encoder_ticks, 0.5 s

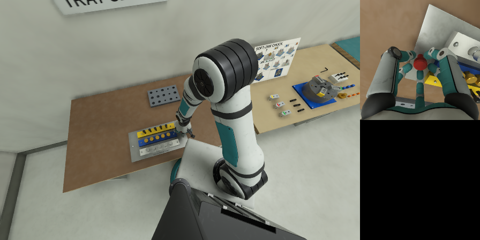R joints -51 34 135 0 12 -39, 279 273 51, 0 0 -100, 1 100 0, 40, tips 0 -28 146, 26 -8 146, 16 22 146, -16 23 146, -26 -9 146. Torso joints 803. Base. Head 18 66. Camera -2 207 875, 39 12 -91, 30 -95 0
1467,2433,3579,2049,2180,1609,40,0,-28,146,26,-8,146,16,22,146,-16,23,146,-26,-9,146,803,0,0,2048,2248,2796

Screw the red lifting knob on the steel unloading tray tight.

1469,2432,3580,2067,2179,922,39,0,-28,146,26,-8,146,16,22,147,-17,22,147,-26,-9,146,803,0,0,2048,2248,2796
